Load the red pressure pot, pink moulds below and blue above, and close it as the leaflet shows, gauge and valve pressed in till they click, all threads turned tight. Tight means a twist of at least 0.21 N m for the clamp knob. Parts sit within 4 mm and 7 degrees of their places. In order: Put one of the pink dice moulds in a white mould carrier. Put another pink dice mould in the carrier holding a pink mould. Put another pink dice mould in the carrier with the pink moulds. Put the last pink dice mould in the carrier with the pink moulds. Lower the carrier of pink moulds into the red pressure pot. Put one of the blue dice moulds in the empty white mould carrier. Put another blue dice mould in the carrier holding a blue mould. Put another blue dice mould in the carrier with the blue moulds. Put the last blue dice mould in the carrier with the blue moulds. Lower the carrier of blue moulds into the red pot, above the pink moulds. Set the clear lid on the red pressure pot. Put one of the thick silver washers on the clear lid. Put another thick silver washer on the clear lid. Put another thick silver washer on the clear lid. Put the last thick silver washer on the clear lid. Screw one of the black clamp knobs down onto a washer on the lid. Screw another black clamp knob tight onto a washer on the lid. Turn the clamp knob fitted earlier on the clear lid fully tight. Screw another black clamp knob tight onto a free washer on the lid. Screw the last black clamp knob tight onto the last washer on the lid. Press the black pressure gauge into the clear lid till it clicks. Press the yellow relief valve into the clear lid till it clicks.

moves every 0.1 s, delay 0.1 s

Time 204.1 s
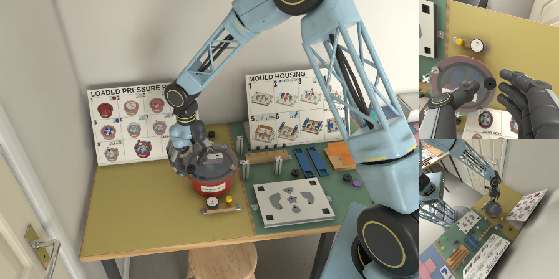C539 R472703468500600500411500454040t500468676i530530678m500531678r470530678e544552428

R499500501499448500500
R498500501499450500500e519510522
R499501501500450500500
R499500500500450501500
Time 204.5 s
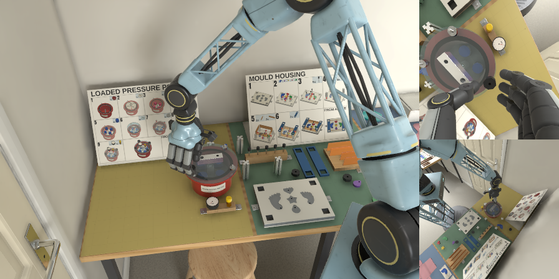C539 R472703468500600500457500410040t500468676i530530678m500531678r470530678e549555435

R499502499499450500500
R499508500499449500500
R499514500500452500500
R499511499500469501500
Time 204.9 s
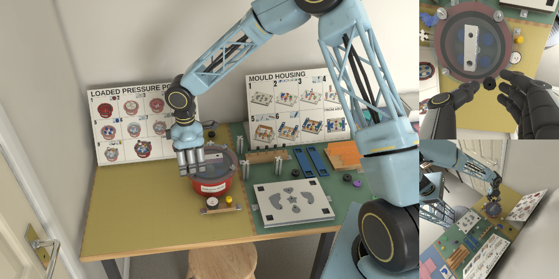C539 R471706469500600500537500407040t500468676i530530678m500531678r470530678e557563445

hold
hold
R499500500500500500500
hold
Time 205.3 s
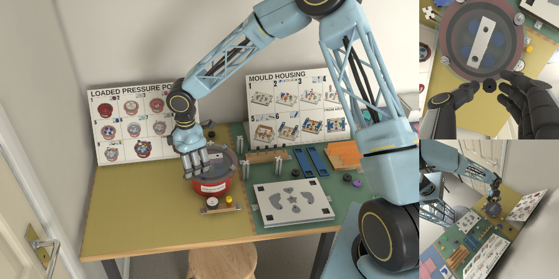C539 R471707468500600500546500411040t500468676i530530678m500531678r470530678e557564446

R500500500
Rt500502500i500498500m500498500r500498500
R500502500500499500500t500506500i500495500m500494500r500495500
R500504501t500509500i500492500m500491500r500491500
R500504501500500500500t500511500i500490500m500489500r500489500
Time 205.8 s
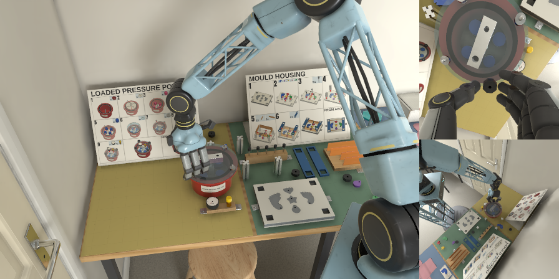C539 R471708468500600500547500412033t500471676i530527678m500528678r470527678e557564447

R500501500500506500500t500502499i500500499m500499499r500499499
R500500500500523500500t500506497i500499499m500496498r500499499
R501500500500540500500t500514493i500496497m500491496r500496497
R501500500501549500500t500520491i500491497m500487496r500491497
